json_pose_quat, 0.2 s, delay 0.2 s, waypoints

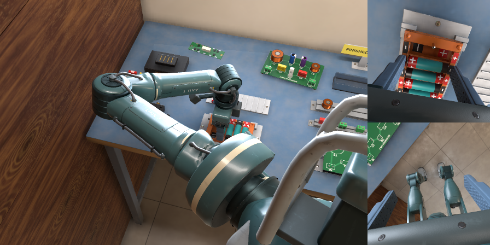R 350 -39 1080, 0 0 -100, 0 -100 0, 110. L 278 447 882, 0 0 -100, 84 54 0, 74. Base. Camera -206 15 1827, 35 45 -82, 76 -65 -4
{"right": {"position": [0.350, -0.039, 1.080], "rotation": [0.000, -1.000, 0.001, 0.000], "gripper": 0.110}, "left": {"position": [0.278, 0.447, 0.882], "rotation": [0.001, 0.479, 0.878, 0.001], "gripper": 0.074}, "base": [0.000, 0.000, 0.000]}

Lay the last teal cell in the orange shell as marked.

{"left": {"position": [0.280, 0.449, 0.897], "rotation": [0.003, 0.483, 0.876, 0.005]}, "base": [0.000, 0.000, 0.001]}
